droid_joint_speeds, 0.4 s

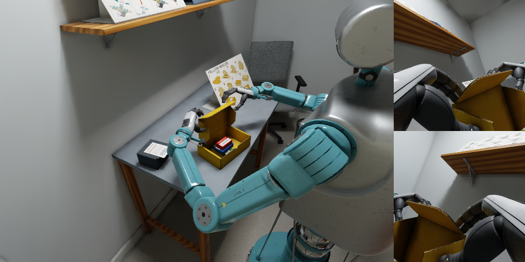R joints 38 33 -30 86 120 -41 -49, 555 -97 209, 14 82 -55, 58 39 72, 53, tips 15 11 124, 21 80 126, 5 78 125. L joints 35 31 -25 88 113 -42 -45, 552 97 208, 16 -82 -55, -59 37 -72, 55, tips 15 -9 125, 21 -80 126, 4 -78 125. Torso joints 337. Base. Camera -21 625 734, 61 -53 -60, -68 -73 -5

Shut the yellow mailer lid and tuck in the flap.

[0.00, 0.00, 0.00, 0.00, 0.00, 0.00, 0.00, 0.43, 0.001, 0.005, 0.002, 0.000, -0.005, -0.001, 0.000, 0.000, 0.000, 0.00, 0.00, 0.00, 0.00, 0.00, 0.00, -0.01, 0.44, 0.002, -0.009, 0.000, 0.001, 0.003, 0.001, 0.000, 0.000, 0.000, 0.000, 0.000, 0.000, 0.000]
